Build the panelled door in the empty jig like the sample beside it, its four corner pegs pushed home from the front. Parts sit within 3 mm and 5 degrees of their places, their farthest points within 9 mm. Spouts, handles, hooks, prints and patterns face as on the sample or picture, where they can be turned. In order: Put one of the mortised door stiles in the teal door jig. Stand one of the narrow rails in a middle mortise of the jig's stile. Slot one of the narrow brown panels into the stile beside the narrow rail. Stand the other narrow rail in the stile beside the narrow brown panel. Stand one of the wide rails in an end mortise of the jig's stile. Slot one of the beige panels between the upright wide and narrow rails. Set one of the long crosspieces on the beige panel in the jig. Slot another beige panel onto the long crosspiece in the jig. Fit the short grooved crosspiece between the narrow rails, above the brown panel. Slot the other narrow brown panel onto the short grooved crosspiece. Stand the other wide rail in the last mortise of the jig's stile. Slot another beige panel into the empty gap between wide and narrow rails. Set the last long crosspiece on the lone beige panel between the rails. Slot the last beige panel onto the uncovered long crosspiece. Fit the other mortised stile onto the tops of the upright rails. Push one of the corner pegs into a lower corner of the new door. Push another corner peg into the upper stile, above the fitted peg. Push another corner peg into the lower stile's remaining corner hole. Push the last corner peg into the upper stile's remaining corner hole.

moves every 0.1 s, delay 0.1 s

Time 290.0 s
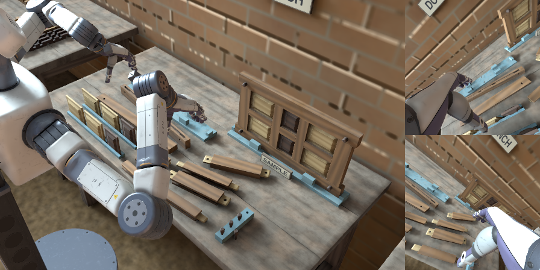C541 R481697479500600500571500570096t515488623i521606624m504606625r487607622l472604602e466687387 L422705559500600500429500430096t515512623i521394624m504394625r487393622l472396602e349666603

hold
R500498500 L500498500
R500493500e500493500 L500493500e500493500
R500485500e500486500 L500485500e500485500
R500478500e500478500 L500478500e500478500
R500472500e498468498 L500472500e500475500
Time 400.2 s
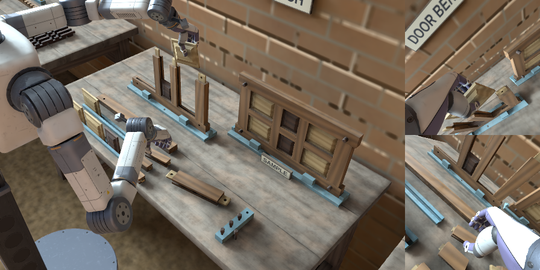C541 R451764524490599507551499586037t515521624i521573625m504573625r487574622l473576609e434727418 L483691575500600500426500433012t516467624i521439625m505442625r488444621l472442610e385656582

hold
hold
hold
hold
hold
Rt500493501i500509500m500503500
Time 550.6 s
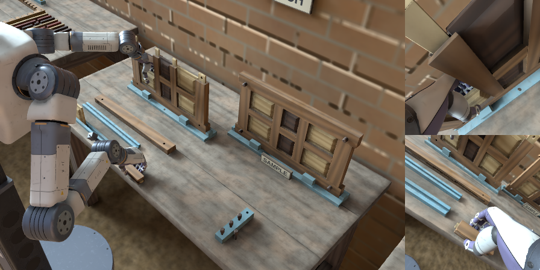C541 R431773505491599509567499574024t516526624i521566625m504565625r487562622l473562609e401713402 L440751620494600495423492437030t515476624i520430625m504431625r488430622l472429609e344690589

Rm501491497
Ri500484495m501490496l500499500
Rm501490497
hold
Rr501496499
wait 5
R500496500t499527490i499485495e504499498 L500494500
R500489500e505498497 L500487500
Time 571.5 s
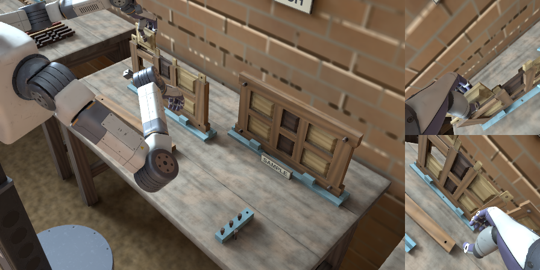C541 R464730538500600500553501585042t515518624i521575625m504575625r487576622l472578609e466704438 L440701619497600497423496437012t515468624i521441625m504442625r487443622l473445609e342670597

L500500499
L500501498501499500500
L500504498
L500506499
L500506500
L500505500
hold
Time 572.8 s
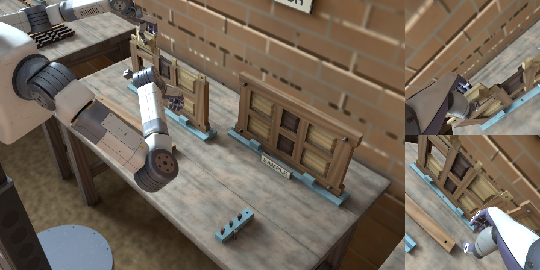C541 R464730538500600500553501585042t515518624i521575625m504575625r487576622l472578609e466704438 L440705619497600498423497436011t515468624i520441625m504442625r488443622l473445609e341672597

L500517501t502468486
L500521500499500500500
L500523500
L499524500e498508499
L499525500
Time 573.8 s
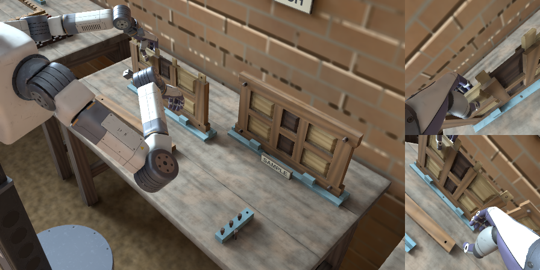C541 R464730538500600500553500585042t515518624i521575625m504575625r487576622l472578609e466704438 L440724619497600497423496436011t516468624i522442626m505442625r488444622l473445609e340681595

L499515500
Lt504467485i498518492m500508496r500505498l500501500
hold
hold
R497504506t500494500i500506500m500506500r500506500l500506500 L499512501
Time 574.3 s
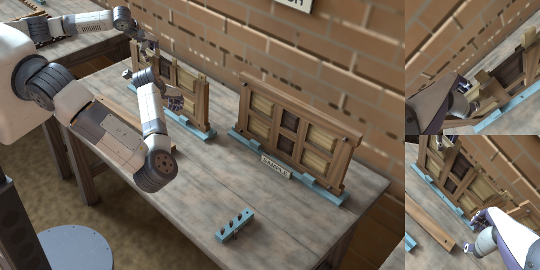C541 R463730538500600500553500585042t515518624i521575625m504575625r487576622l472578609e466704438 L440724619497600498423496436011t516468624i522442625m504443624r487444622l473445609e341681595

R492508511501501501500t500491500i500509500m500509500r500509500l501507500 L499510501t502474491i498514495m500506498r501503499
R483515519501502502500 L499505501t500491497i499505498m500502499r500501500
R475520526501503502500m500504500l500503500 L499501501500500500500t500501500i500499500m500499500r500499500l500499500
R467524532501503502500l499502500 L499500502t500503500i501497500m500497500r500497500l500498500
R463526535502504502500 Lt500504500i501495500m500495500r500496500l500494500
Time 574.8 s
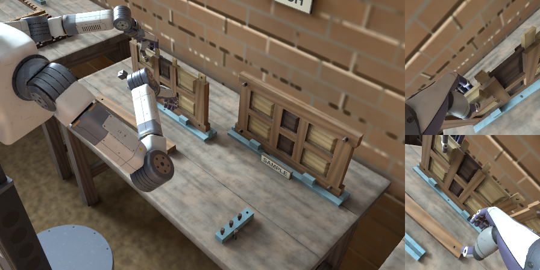C541 R456736545498600501556500583060t515509624i521584625m504584625r487585622l473586609e462711445 L440724619497600498423496436014t516470624i522441625m504442625r487443622l473445609e340681595

R462526534502504502500l500501500 Lt499507500i500490500m500491500r500491499l500490500
R462527534502504502500e473523533 Lt499505500i499492500r500491500l499488500
R463527534502503503500 Lt499501500i499496500r500492500l499490500
R462527534502503503500 Lt500499500i499500500m500498501
R462527534502504503500
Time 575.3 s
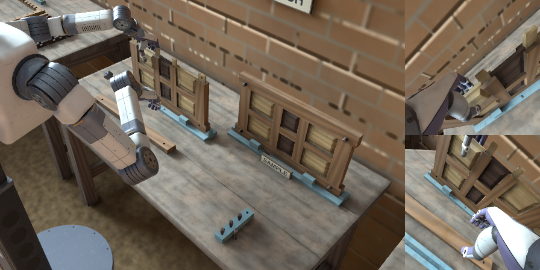C541 R437749562493600504561501580060t515509624i521584625m504584625r487585622l472587609e449724462 L440724620497600498423496436029t515476624i522431625m504432625r487432622l472431609e340681595

R463527533502504502500
R470527528502503502500
R478526520502502501500 L500499500
R488521510 L500495499
R496515503 L501489499
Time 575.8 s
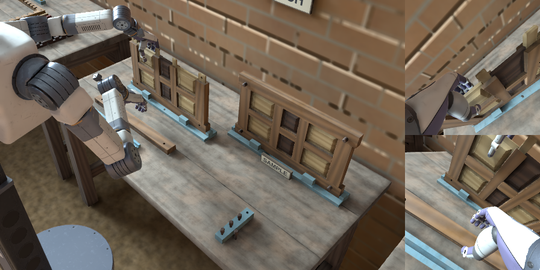C541 R422762575491599507565500576060t515509624i521584625m504584625r487585622l473587609e434730474 L440724620497600498423496436028t515475624i521432625m504431626r487431622l472429609e340681595

R500508500 L500478500
L500468500
L500460500
L500457500t500505500i500494500m500494500r500494500l500494500e502476506
L497455503500499500500t500506500
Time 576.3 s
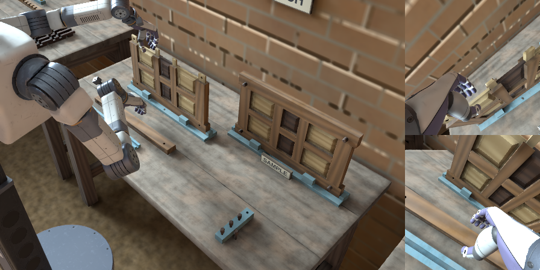C541 R421765576491599508565500576060t515509624i521584625m504584625r487585622l473587609e433731473 L440711620497600498423496436029t515475624i521432625m504431626r487431622l472429609e340676596

L492456508501498499500
L484457516501497499500t500502500
L478459522501496499500
L475461524501495499500
L477465522501495498500
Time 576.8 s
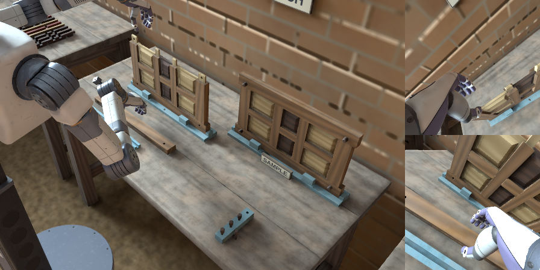C541 R421765576491599508565500576060t515509624i521584625m504584625r487585622l473587609e433731473 L433690626498600499426498433040t515481624i521426625m504426626r487425622l472424609e337665600

L484474516
L490484510500498500500
L496493505500499500500
hold
hold
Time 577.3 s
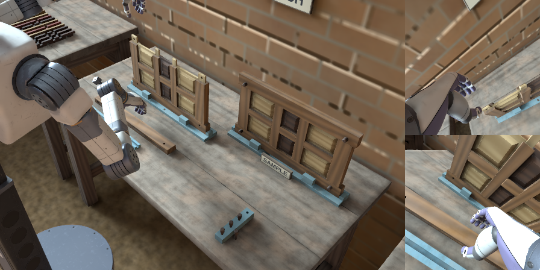C541 R422765576491599508565500576060t515509624i521584625m504584625r487585622l473587609e433731473 L427680632500600500429500430040t515481624i521426625m504426626r487425622l472424609e333660602

hold
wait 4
R500502500
R500504500
R500509500
R500513500500501500500e500500498
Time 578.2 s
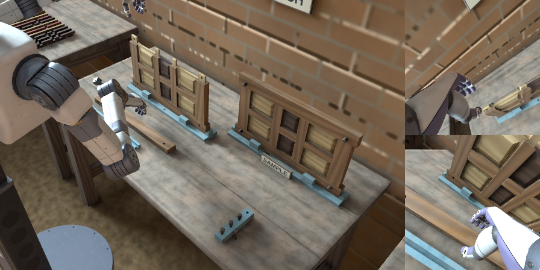C541 R421766576491599508565500576060t515509624i521584625m504584625r487585622l473587609e433731473 L427680632500600500429500430040t515481624i521426625m504426626r487425622l472424609e333661602

R499516500
R500514500
R500511500
R500507500501500500500
hold
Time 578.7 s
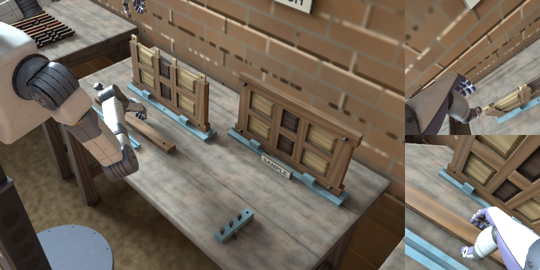C541 R421772576491599508565500576060t515509624i521584625m504584625r487585622l473587609e432731472 L427680632500600500429500430040t515481624i521426625m504426626r487425622l472424609e333660602

hold
hold
Rt500505500i500495500m500495500r500495500l500495500
hold
Rt500505500i500495500m500495500r500495500l500495500
Rt500504500i500495500m500495500r500495500l500495500
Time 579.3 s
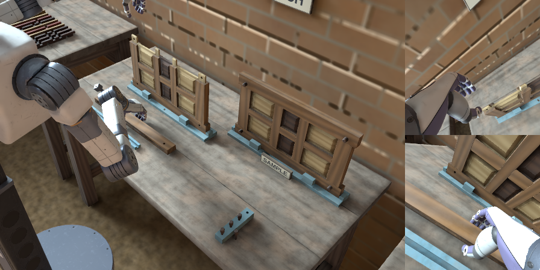C541 R421772576491599509565500576052t515513624i521580625m504580625r487581622l473582609e432732472 L427680632500600500429500430040t515481624i521426625m504426626r487425622l472424609e333660602

Rt500504500i500495500m500495500r500495500l500495500
Rt500504500i500495500m500495500r500495500l500495500
Rt500504500i500501500m500495500r500494500l500495500
Rt499500500i500502500m500495500r500494500l500495500
Rt500504500i500498500m500499500l500496500
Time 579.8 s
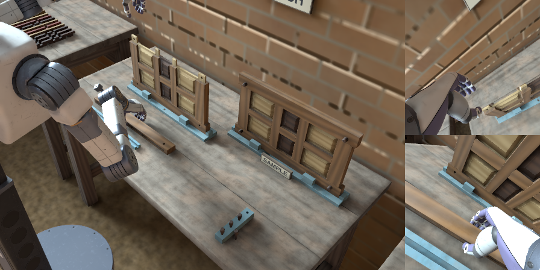C541 R421772576491599509565500576043t515517625i521576625m504574625r487573622l473575609e432732472 L427680632500600500429500430040t515481624i521426625m504426626r487425622l472424609e333660602

Rt501514498i500492499m500498499r500498499
Rt502523495i499488498m500497498r500497499
Rt502524494i499489498m500495498
Rt501524494i500487497m500492498l500498500
R500500500t501522495
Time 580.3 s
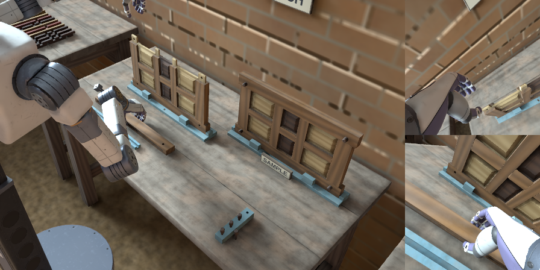C541 R421772576491599509565500576038t516520624i521574625m504573625r487572622l473572609e432732472 L427680632500600500429500430040t515481624i521426625m504426626r487425622l472424609e333660602

Rl500498500
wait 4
Rt499523494r501496499
hold
hold
R500495500
R500489500
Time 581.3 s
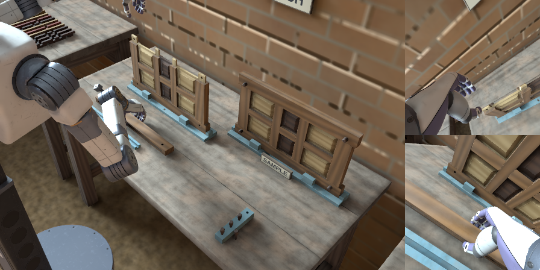C541 R421772576491599509565499576038t516520624i521573625m504572625r488571622l473570609e432732472 L427680632500600500429500430040t515481624i521426625m504426626r487425622l472424609e333660602

R501478501
R501470500 L499500499
R502463501503500498500
R503462502505500495500e508496504
R506463503508500491500 L500500500
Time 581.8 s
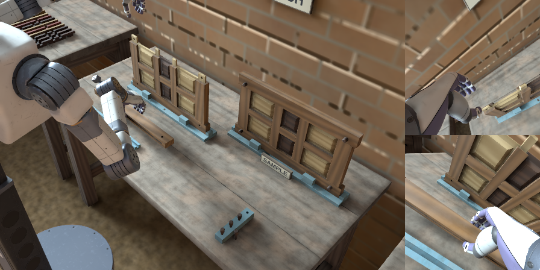C541 R422760576492599511565497576038t516520624i521573625m504572625r488571622l473570609e433731473 L427680632500600500429500430040t515481624i521426625m504426626r487425622l472424609e332661602

R508466504510500488500
R510469505513500487500
R510470505514500486500
R510471505515500485500
R511471505515500484500
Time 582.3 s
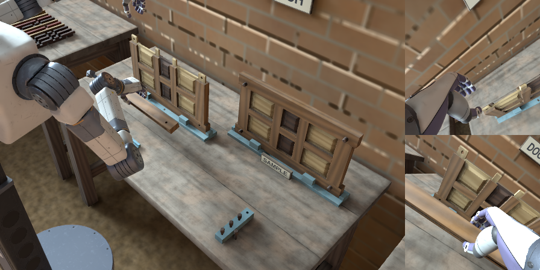C541 R427745579512595530562469572038t516520624i521573625m504572625r488571622l473570609e436730472 L427680632500600500429500430040t515481624i521426625m504426626r487425622l472424609e332661602

R511472506515500484500t498523495i499488498r500497499l501499500e509497494
R511472506514499485500
R511471506514499485500
R511471505515500485500
R511472505515500485500
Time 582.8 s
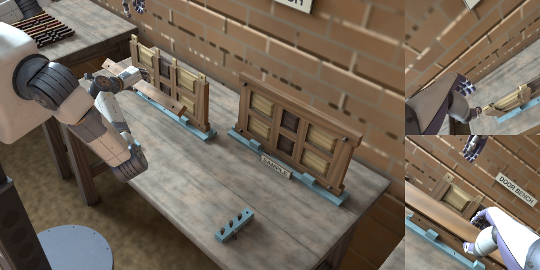C541 R433730583534578552549438561038t515519624i521573625m504572625r487571621l473570609e440728469 L427680632500600500429500430040t515481624i521426625m504426626r487425622l472424609e332661602

R511472506515500485500
R512472506515500485500e509495499
R512473506515500485500e510494501
R512473506515500485500e511494502
R512473507515500485500
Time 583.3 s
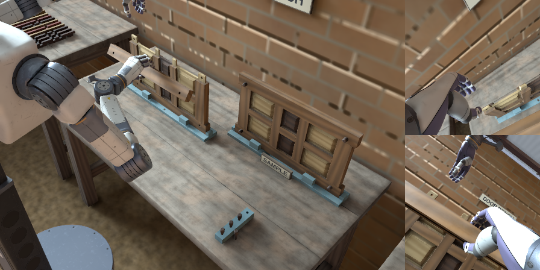C541 R440716587551552569531414542038t515519624i521573625m504572625r487571621l473570609e443727468 L427680632500600500429500430040t515481624i521426625m504426626r487425622l472424609e332661602

R513473507514500484500
R513473507514500484500
R514474507514500485500
R514475508514500486500
R515479510513500487500
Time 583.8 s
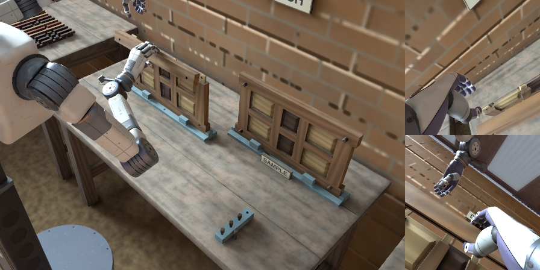C541 R446702591560519578507402519038t515519625i521572625m504572625r487571621l473570609e448724471 L427680632500600500429500430040t515481624i521426625m504426626r487425622l472424609e332661602

R516484512511500489500
R518493515508500492500
R519501517t500524494i500489498m500495499r500498500l499500500
R516506515502500498500
R511505510
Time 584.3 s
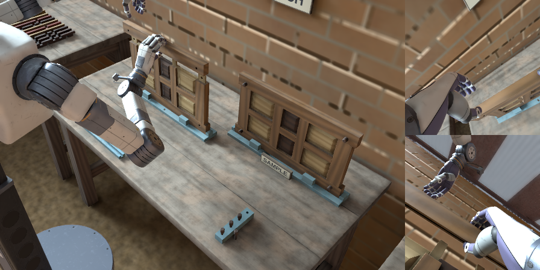C541 R455697598561500579493400505038t515519624i521573625m504572625r487571622l472571609e452720478 L427680632500600500429500430040t515481624i521426625m504426626r487425622l472424609e332661602

R505503505
hold
hold
hold
hold
R499503500501499500500
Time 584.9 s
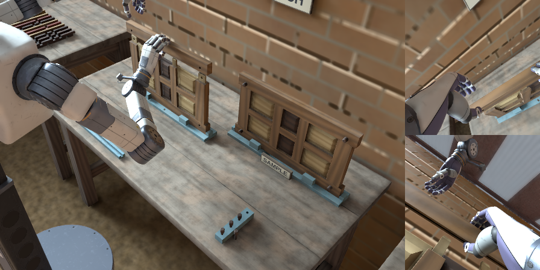C541 R457698600561499579493400504038t515519624i521573625m504572625r487572622l472571609e452719480 L427680632500600500429500430040t515481624i521426625m504426626r487425622l472424609e332661602

R498507500
R498506500501499500500
hold
Rm501494498r500497499l501498500
R500499499
hold
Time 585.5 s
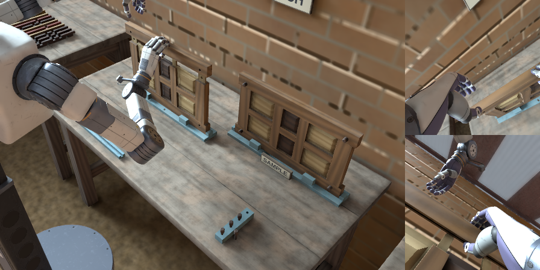C541 R456700600560498580493400503038t515519624i521573625m504572625r487571622l473570609e451719480 L427680632500600500429500430040t515481624i521426625m504426626r487425622l472424609e332661602

hold
R501501500
R501503500501501500500
R501506500
R500507500
R500507500
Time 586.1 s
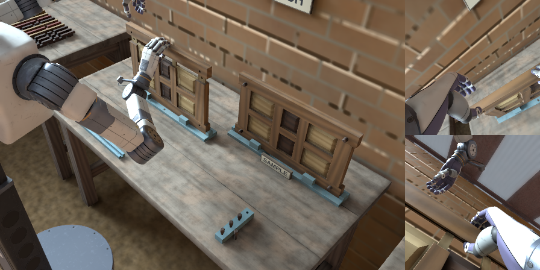C541 R457701600560497580493400502038t515519624i521573625m505572625r487571622l473570609e451720481 L427680632500600500429500430040t515481624i521426625m504426626r487425622l472424609e332661602

R500507500
Ri500488497l499499500
hold
hold
R500503501
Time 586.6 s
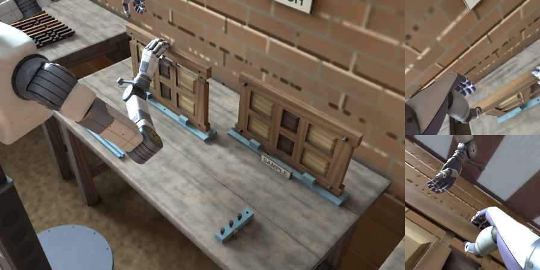C541 R457702600561496579492400501038t515521624i521574625m505574625r487573622l472572610e451720481 L427680632500600500429500430040t515481624i521426625m504426626r487425622l472424609e332661602

R500500500
R500497500
R500493500
R500491500
R500490500r501497500l500497499
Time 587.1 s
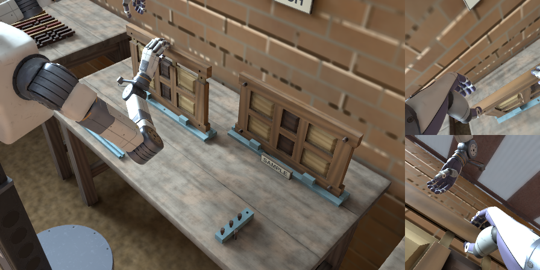C541 R457701600561498580493400502038t515519624i521573625m505573625r487572622l472572610e451720481 L427680632500600500429500430040t515481624i521426625m504426626r487425622l472424609e332661602

hold
hold
hold
R500500499502500503500
R500501499503500505500t503524495i499490498m499495499r500497499l500498500
hold
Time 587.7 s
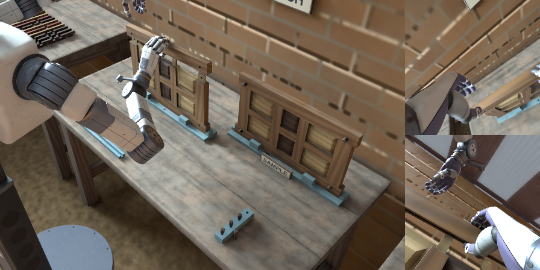C541 R457700600561498579494400502038t513518624i521572625m505572625r488572622l472571609e451719481 L427680632500600500429500430040t515481624i521426625m504426626r487425622l472424609e332661602

R500500499501500502500
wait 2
R500498499501500501500t505525494i500491498
R500498499502500502500
R500497499503500503500
R500497500504500503500
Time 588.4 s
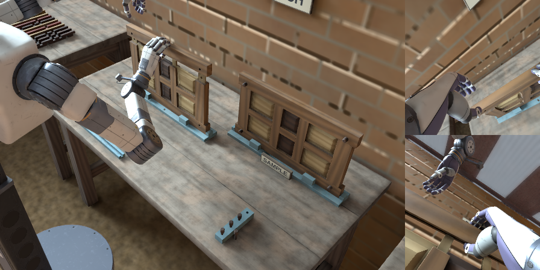C541 R457700600561499580498400501039t513518624i521571625m504572625r488572622l473572609e450720481 L427680632500600500429500430040t515481624i521426625m504426626r487425622l472424609e332661602

Rt506526494r500498500l499498500
hold
Rt508526495i499493499
hold
Rt509526494r500497499l498498500
R499498499502500502500
R499498499504500504500
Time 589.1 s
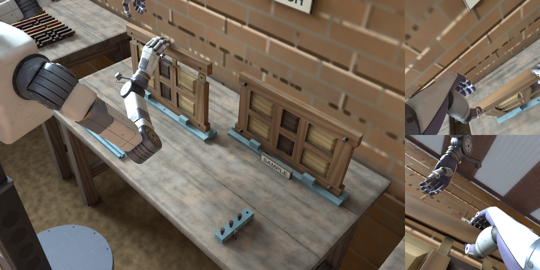C541 R457700600561498579500400498039t512517624i521570625m504571625r488572622l472573609e449720482 L427680632500600500429500430040t515481624i521426625m504426626r487425622l472424609e332661602

Rt510526494l499497500
R499498499
Rt512527494r500498500l498497500
Rm500496499
Rt513527494
R500498499503500502500r499497499
R499497499505499503500t513527494
R499497500505499503500t513527494
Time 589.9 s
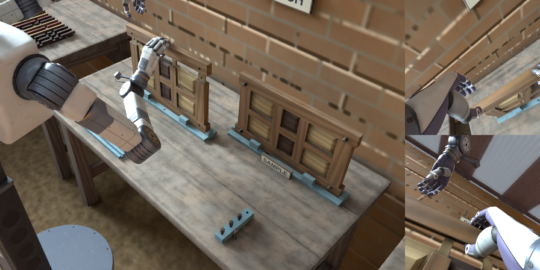C541 R456700600561498579502400496039t512517624i521570625m504571625r487573622l473574609e448721482 L427680632500600500429500430040t515481624i521426625m504426626r487425622l472424609e332661602

R499497500t514527494
Rl496496500
Rr500497500
Rt515528493i499495498
R499498499503500502500
R499498499504500504500
R499499499505500505500
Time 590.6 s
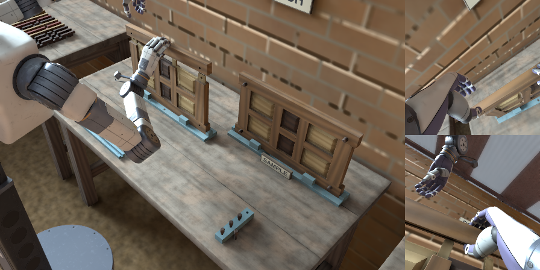C541 R456699600560496580504400493039t513516624i521569625m504571625r487573622l473574609e448721483 L427680632500600500429500430040t515481624i521426625m504426626r487425622l472424609e332661602

R499501499505500505500l496496500
R500503499m500497499l495496500
R500504499
R500505499
R499505499r500496499
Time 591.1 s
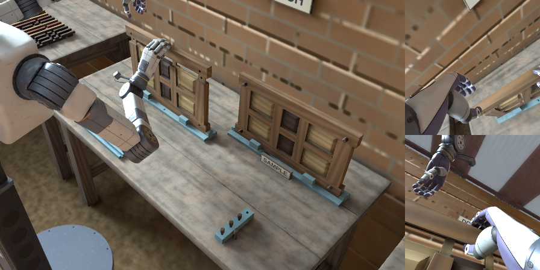C541 R457701600560496580507401490039t513516624i521569624m504571625r487573622l473574609e447721484 L427680632500600500429500430040t515481624i521426625m504426626r487425622l472424609e332661602

R499503500l496495500
Rm500496499
Rt514527494
Rl496495500
R499501500
hold
L500503500
L500508500
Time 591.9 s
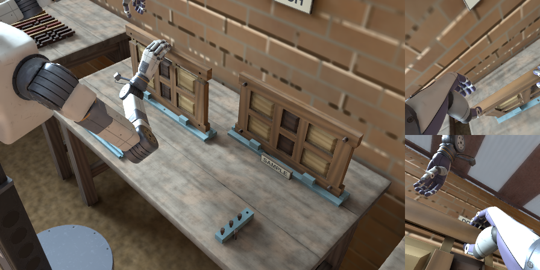C541 R457702599560496580507401490039t514517624i521570624m504572625r487574622l472575609e446722484 L427680632500600500429500430040t515481624i521426625m504426626r487425622l472424609e332661602

L499518499
L499528499
L499533498e493515500
L499530499
L499525500t500495500i500505500m500506500r500505500l500505500
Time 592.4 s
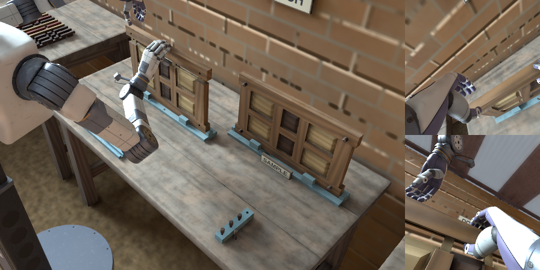C541 R457702599560496580507401490039t514517624i521570624m504572625r487574622l472575609e446722484 L427690631500600500429500430040t515481624i521426625m504426626r487425622l472424609e331666602

L499523500
L500518500t500495500i500505500m500506500r500505500l500505500
L500509500t500496500i500505500m500506500r500505500l500505500
Lt500496500i500505500m500506500r500505500l500505500
Lt500496500i500505500m500506500r500505500l500505500
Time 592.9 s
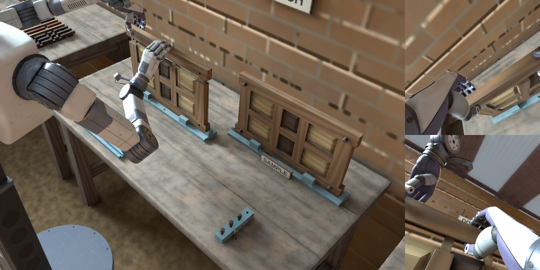C541 R457702599560496580507401490039t514517624i521570624m504572625r487574622l472575609e446722484 L427700631500600500429500430027t515475624i521432626m504433626r487431622l472430609e329670602

Lt500499500i500506500m500501499r500505500l500505500
Lt500494499i500503499m500503499r500507500l500506500
Lt502481494i499509497m500506497r500505500
Lt503468488i499514494m500509496r501504499
Lt504466486i499515494m500509496r501506498l500502499
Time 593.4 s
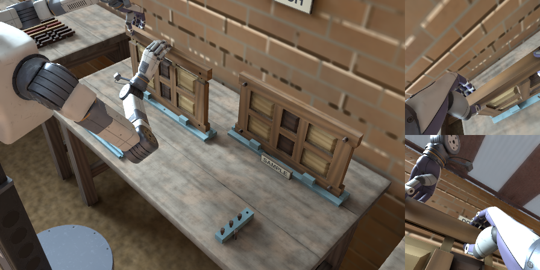C541 R457702599560496580507401490039t514517624i521570624m504572625r487574622l472575609e446722484 L427700631500600500429500430021t515473624i521437625m504437625r487438622l472438609e329670602

Lt504466486i500516494m500510496l501503499
hold
L500499500500499500500l501502500
Lm501509497
Rt507514498i500497500m500497499r500498500l499498500
R499499499502500502500t500499500i500499500m500499500r500499500l500499500 L500500500
R499498499t500498500i500502500m500502500r500502500l499502500
Rt501497500i500504500m500505500r500504500l499504500
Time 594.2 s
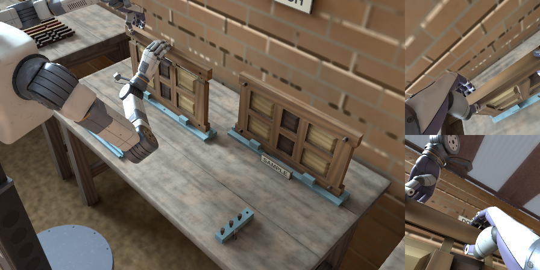C541 R456702599560495580507401489042t512514624i521570625m504572625r487574622l473575609e446722484 L427700631500600500429500430020t515472624i522438625m504437625r488438622l473438609e329670602

Rt502497500i500508500m500508500r500508500l499511499
R500500500501500501500t503499500i500507500r500506500l500507500
Rt503500500r500503499
Rt503501500i500503501l500499500
Rt502502500
Rl500499500
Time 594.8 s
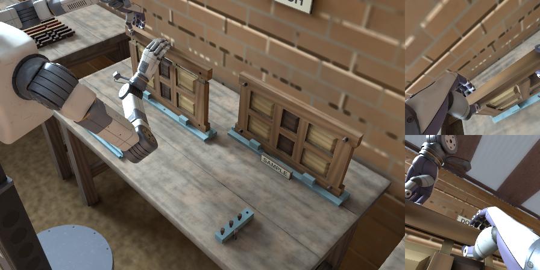C541 R456702599560495579509401487054t515511624i521580626m504580625r487581621l472583609e446722484 L427700631500600500429500430020t516472624i522437625m504437625r488438622l473438609e329670602

Rt501502500
hold
Rt501503501
hold
Rt501503500
hold
Lt503466486r500507497l500503499
R498500498
R495500495t500503500
R491500491
R487499487
R486499485e501503488
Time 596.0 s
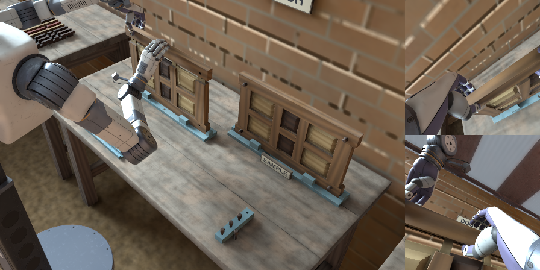C541 R455702598561495579509401488053t515512625i521580626m504580625r487581621l472583609e446722483 L427700631500600500429500430020t515472624i522438625m504437625r487438622l472438609e329670602

R487498484498500501500t500501500i500495500m500495500r501495500l500494500e502503486
R495498485495500504500t500499500e503502483
R503496486491500507500t499500500i500499500m500499500r500495500
R511495487488500510500t500510499i500496499m500499499
R515493489485500511500t500505500i500498500m500498500
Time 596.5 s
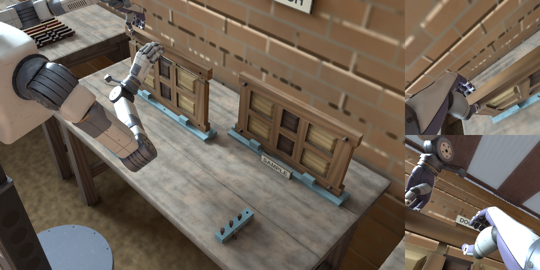C541 R451701591561503579513401494047t515514625i521576626m504576625r488576621l472577609e446724475 L427700631500600500429500430020t515472624i522438625m504437625r487438622l472438609e329670602

R518493489484500512500t500506500i500495500m500497500
R519492490484500512500t501514497i500491498m500494499
R519493490484500513500t500499500i500501500m499500500
R519492490484500513500m500502500e517488493
R519493490484500512500e520485496
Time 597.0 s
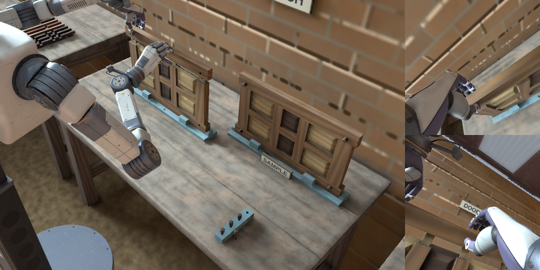C541 R459699585557535574532407519028t516527623i521569624m504572624r487575621l472577609e451722467 L427700631500600500429500430020t515472624i522438625m504437625r487438622l472438609e329670602

R520494490484500512500e521483498
R520494490484500513500e521482500
R519493491484500513500e522480502
R519494491484500513500
R520494491484500513500
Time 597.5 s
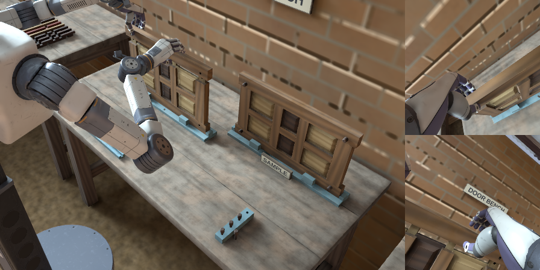C541 R469697580546564561550424542040t515520624i521574625m504575625r487575621l472577609e461714466 L427700631500600500429500430020t515472624i522438625m504437625r487438622l472439609e329670602

R520494491484500513500
R519494491484500512500
R519494491484500512500
R520494491484500513500
R520494492484499513500
